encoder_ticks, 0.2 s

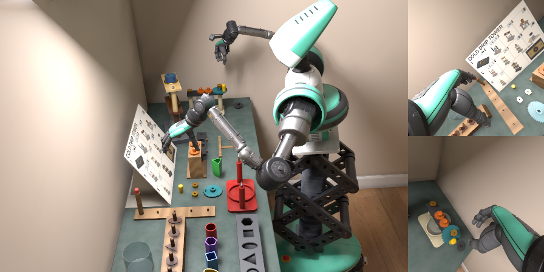R joints 85 81 -56 117 60 -106 78, 459 -420 312, 0 0 -100, 59 -81 0, 33, tips 15 23 124, 24 71 125, 7 71 125, -9 40 66, -21 39 60. L joints 35 68 4 117 68 -94 24, 471 371 308, 0 0 -100, -100 0 0, 96, tips 15 12 123, 21 -106 124, 4 -106 125, -12 -107 122, -28 -104 102. Torso joints 232. Base. Camera 44 1656 1226, 21 -81 -54, -98 -21 -8
3020,2969,1410,3379,2727,840,2938,33,15,23,124,24,71,125,7,71,125,-9,40,66,-21,39,60,2444,2824,2091,3380,2820,982,2318,96,15,12,123,21,-106,124,4,-106,125,-12,-107,122,-28,-104,102,232,0,0,2048

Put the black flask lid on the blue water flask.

2957,3042,1383,3400,2716,917,2979,34,15,22,124,24,71,125,7,71,125,-9,40,66,-21,39,59,2445,2824,2090,3380,2819,982,2318,96,15,12,123,21,-106,124,4,-106,125,-12,-107,122,-28,-104,102,232,0,0,2048
